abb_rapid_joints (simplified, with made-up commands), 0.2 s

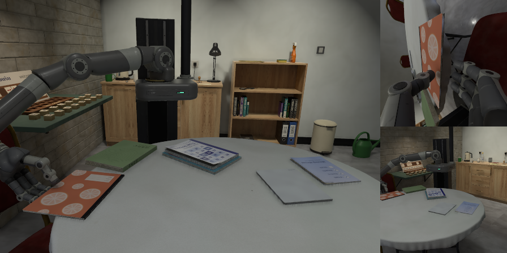R joints 61 88 9 39 -3 113 6, 537 -395 5, 31 79 -53, -20 -50 -84, 39, tips 0 -33 176, 30 31 178, 0 30 178, -30 30 178. Torso joints 747. Base. Camera 1353 -110 434, -94 20 -29, 20 98 2
MoveAbsJ [60.6,88.4,9.2,38.5,-2.9,113.2,6.1], v10, fine, tool0;
g_MoveTo 39.4;
Set_thumb [0.0,-32.6,175.6];
Set_index [30.3,30.7,178.3];
Set_middle [0.0,30.0,178.0];
Set_ring [-30.3,30.0,177.8];
Set_torso [747.3];
Set_base [0.0,0.0,0.0];

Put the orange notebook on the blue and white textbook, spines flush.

MoveAbsJ [60.7,88.4,9.2,38.5,-2.9,113.2,6.1], v10, fine, tool0;
g_MoveTo 39.6;
Set_thumb [0.0,-32.5,175.7];
Set_index [30.3,31.1,177.8];
Set_middle [0.0,30.4,178.1];
Set_ring [-30.3,30.4,177.9];
